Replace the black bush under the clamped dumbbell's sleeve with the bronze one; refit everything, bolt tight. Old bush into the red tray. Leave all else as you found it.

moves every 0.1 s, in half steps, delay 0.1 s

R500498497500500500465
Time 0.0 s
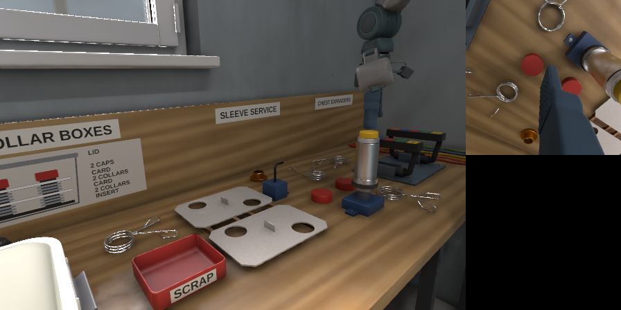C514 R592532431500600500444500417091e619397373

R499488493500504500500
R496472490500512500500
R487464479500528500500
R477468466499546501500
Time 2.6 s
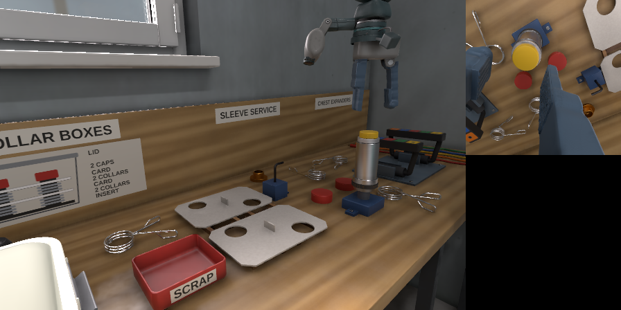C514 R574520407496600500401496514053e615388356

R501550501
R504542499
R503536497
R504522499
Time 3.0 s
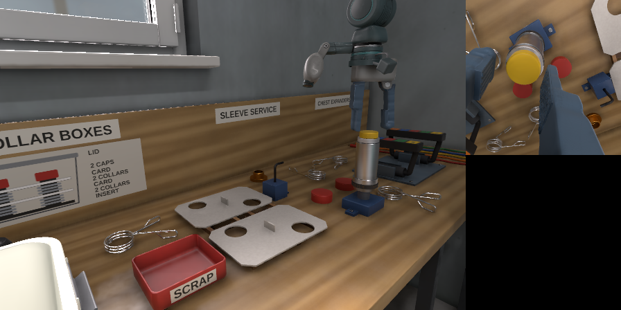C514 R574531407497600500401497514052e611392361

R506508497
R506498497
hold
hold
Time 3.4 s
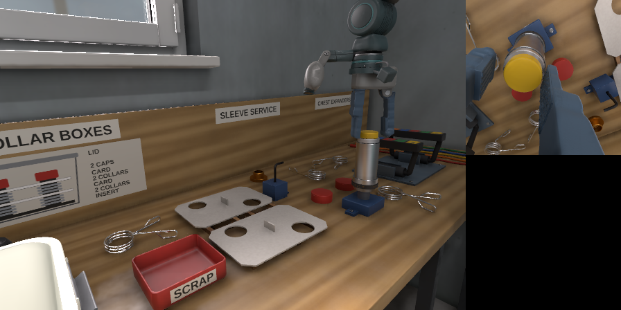C514 R574533408496600500401496514052e611393362

R506498497500500500460
R506498497500500500460
R506498497500500500460
R504498496500500497460
R503498497500502497490
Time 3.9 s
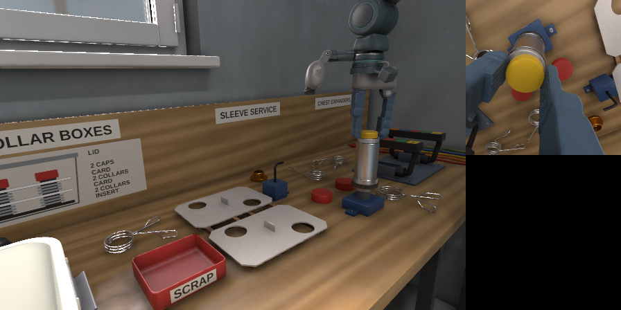C514 R575533407496600500401496514039e611392362

R500498497500500500490
R501498499500500500490
hold
R500498497
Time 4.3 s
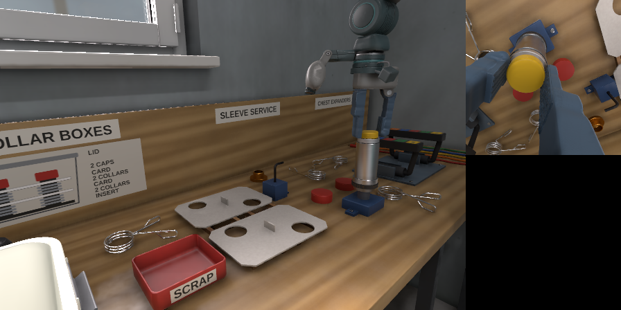C514 R575533407497600500401497514038e611393362

hold
hold
hold
hold
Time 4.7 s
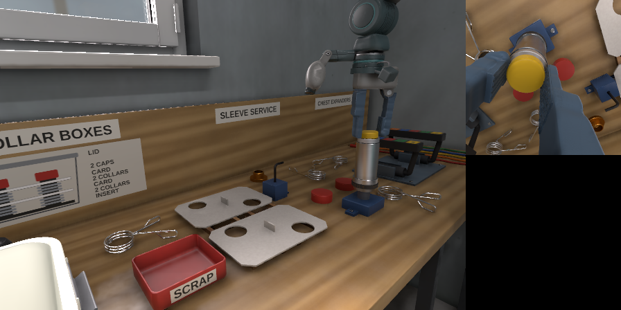C514 R575533407496600500401496514038e611392362

R500490497
R500480497
R500468497
R500460497
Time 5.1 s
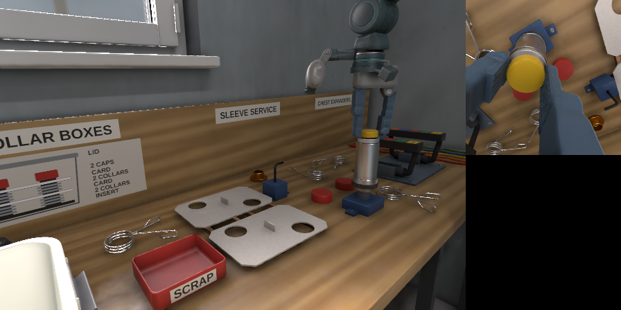C514 R575530407497600500401497514038e612391360

R499464501500502500500
R490468513500504500500
R475480537500508500500
R456496561500514500500
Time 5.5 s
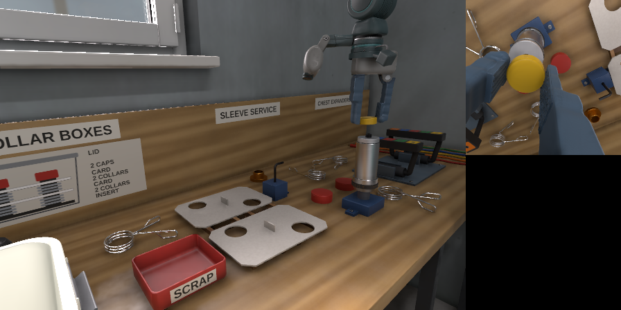C514 R572524411497600501402497517038e613390359

R445510578500516500500
R439520584501518501500
R442534581501518501500
R447546577501520501500
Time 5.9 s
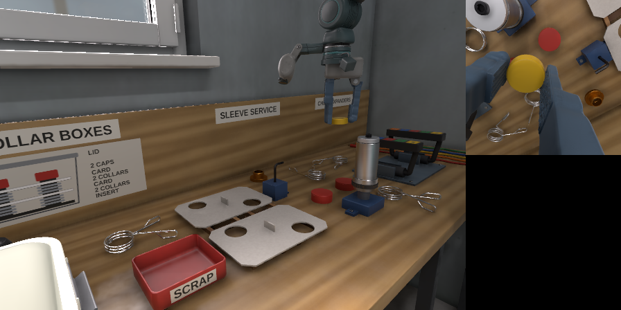C514 R560528428497600500404497529038e604401371

R451560569501520501500
R454570564503518503500
R461582554504516501500
R469590545503514500500
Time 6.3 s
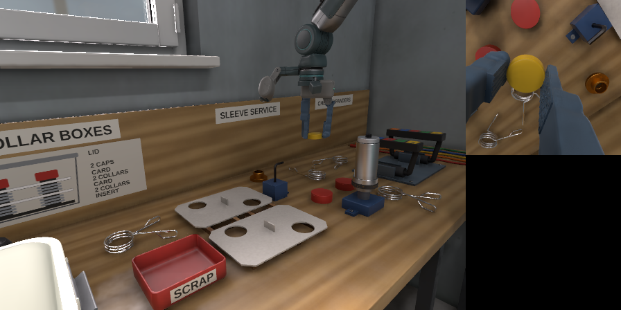C514 R551543442497600501409497542038e596418383

R477598531501510501500
R486604517
R494604506
R500600500
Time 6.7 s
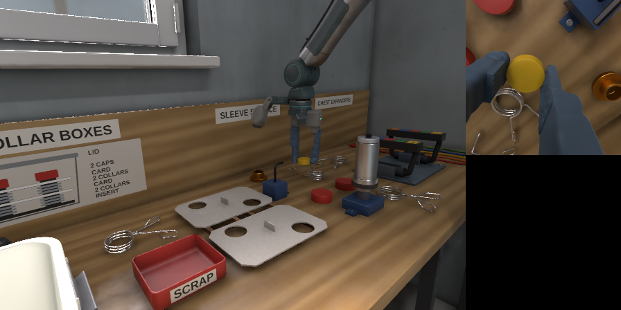C514 R547564447497600501411497546038e590435391

R503576497
R501550496
R501528496
R501520496
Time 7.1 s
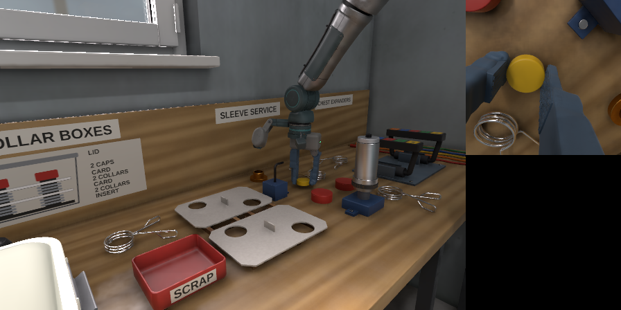C514 R547577447497600501411497546038e588443394

R501510499
R501504499500500500516
hold
R500502497
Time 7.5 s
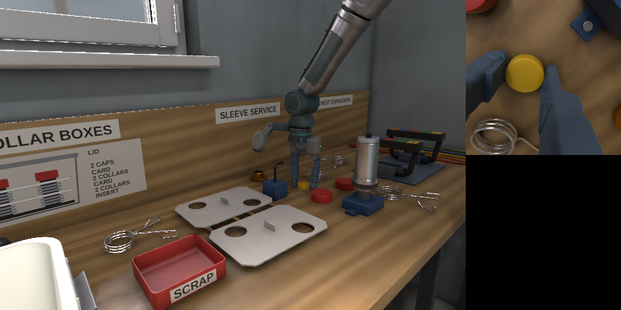C514 R547578447497600501411497546055e588445394

hold
hold
R497498500
R494496500
R494494500
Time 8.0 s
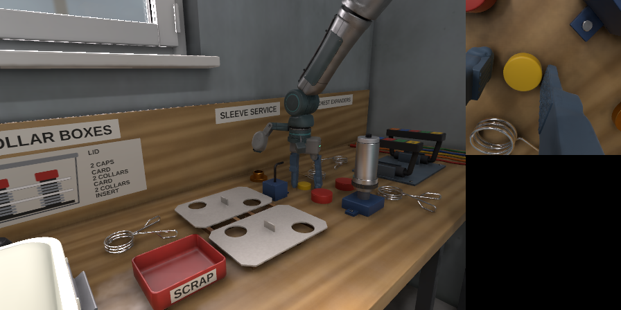C514 R547578448497600501411497546054e588445394

hold
hold
hold
R501468499
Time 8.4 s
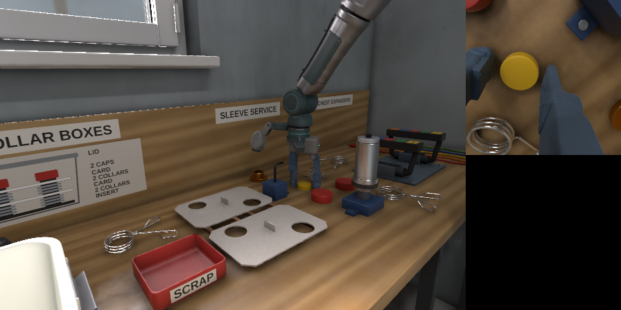C514 R546578448497600501411497546054e587445394

R500436497500500500481
R493410493501502499500
R487404484501506499500
R472404475499518499500
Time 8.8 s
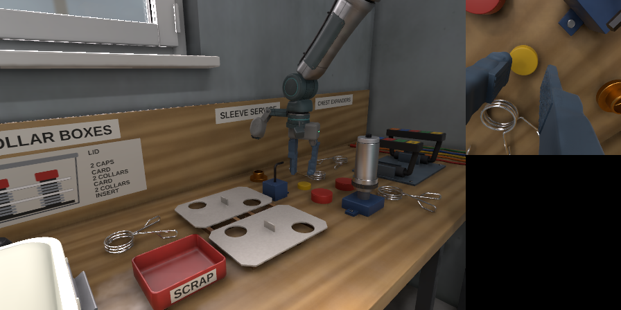C514 R545563447497600502412497547035e589434389

R462410465499530499500
R449426455497538497500
R442446448497540497500
R440478446497538497500
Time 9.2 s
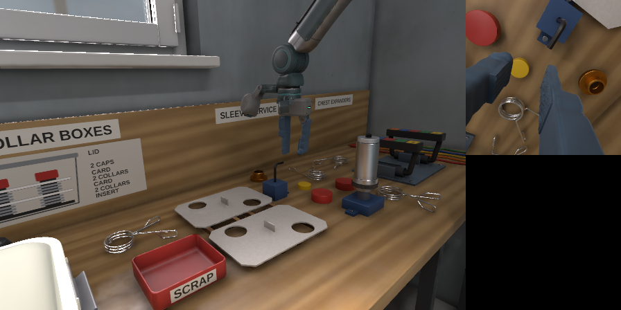C514 R535548438499600501426499568035e586425381

R445504451499532499500
R465524465499522499500
R482528482499512499500
R497520494
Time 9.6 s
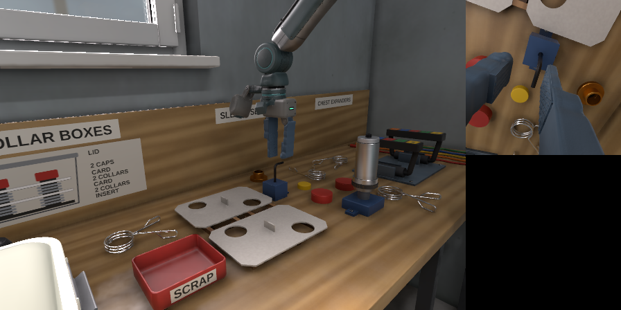C514 R527551431501600500439501579035e581429379

R500504497
R503496497501500501500
hold
R501498499
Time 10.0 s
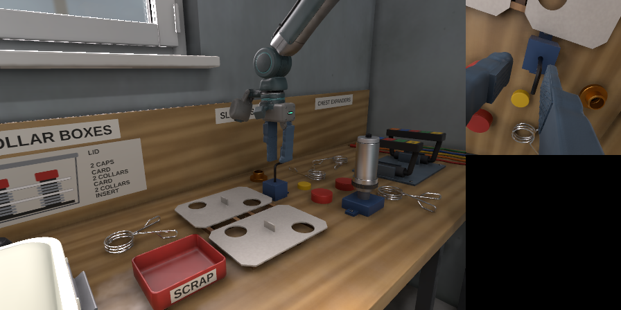C514 R527552431500600500440500580035e580429379

hold
hold
R507508507499500501489
R511522514
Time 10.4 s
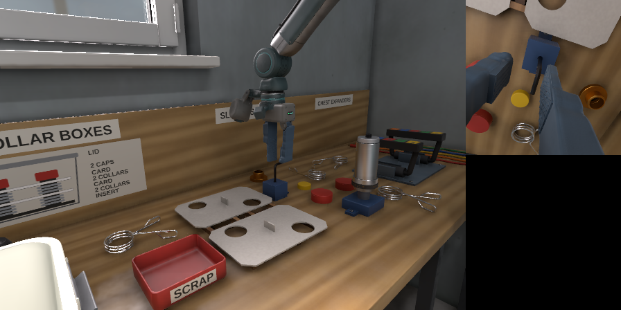C514 R527553432500600500440500580034e581430379

R511536511
R506538500500500500496
R506524491
R506506489
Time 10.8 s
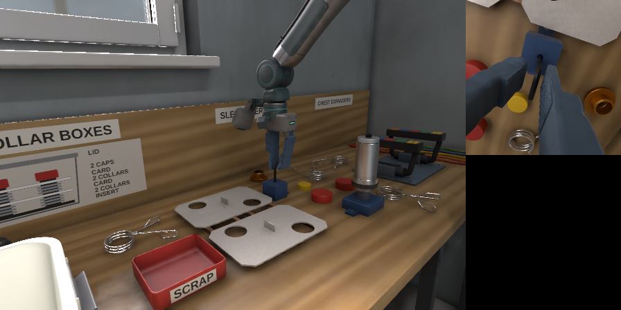C514 R529560433500600499440501580020e580434382

hold
hold
hold
R501498499500500500480
hold
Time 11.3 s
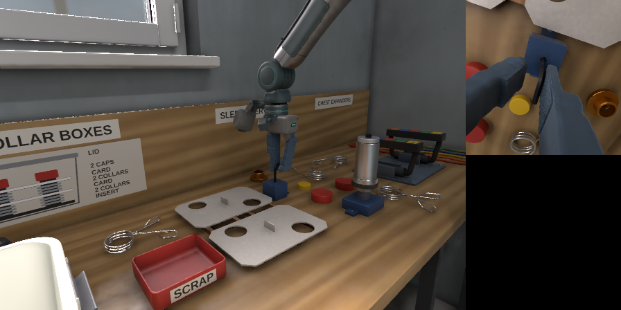C514 R529560432500600499440501580020e580433381

hold
hold
hold
hold
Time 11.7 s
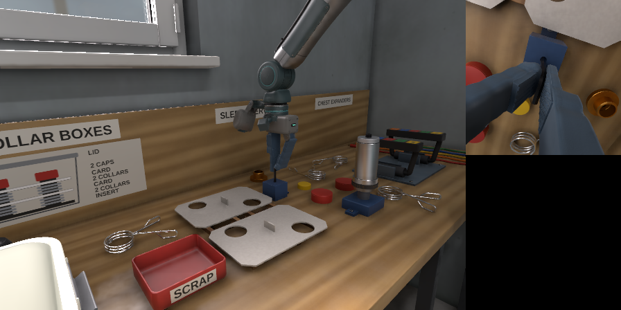C514 R529560433500600499440501580005e580433381

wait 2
R500482497
R500464497
R501442499
R503432497
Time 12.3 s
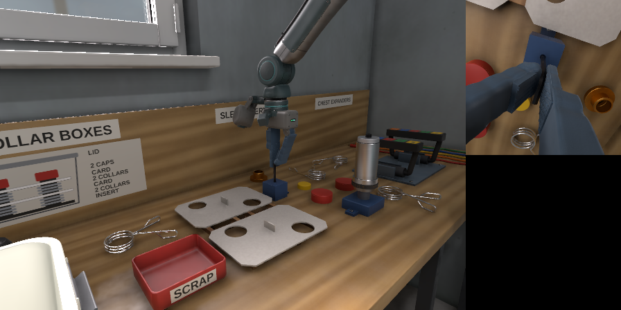C514 R529554432500600499440500580005e581430380

R501422499
R503420497
R508414494
R521408487500502500500
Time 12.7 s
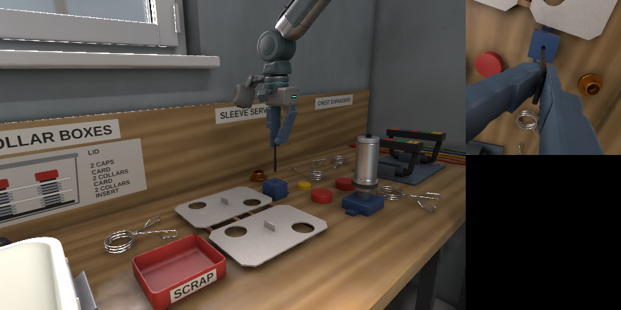C514 R530538432500600499440500580005e585420376

R545414477500510500500
R565426469500520500500
R580440464499526499500
R588448460499526499500
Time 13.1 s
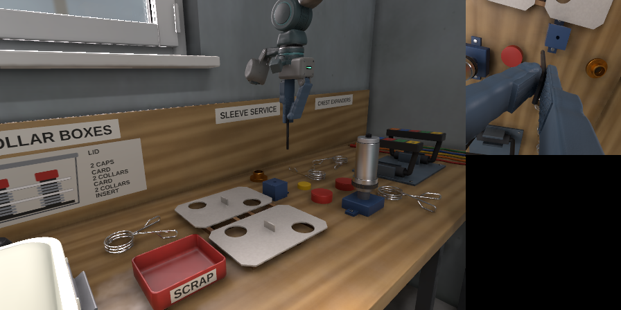C514 R541522427499600500450500586005e596405369

R590456457500526497500
R590458457500526497500
R590458457499526499500
R592456459499526499500
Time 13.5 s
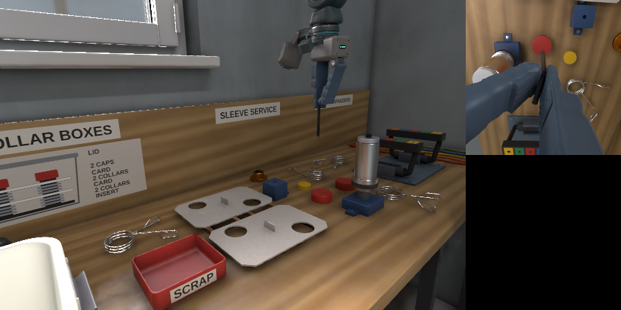C514 R560514418499600500466500594005e609392360

R593456457499526499500
R589458459500526497500
R576464463500522497500
R559472472499518499500
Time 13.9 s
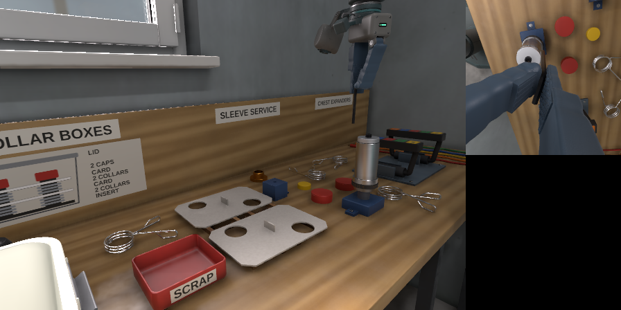C514 R578506410499600501484499599005e622383349

R534484483499510499500
hold
hold
hold
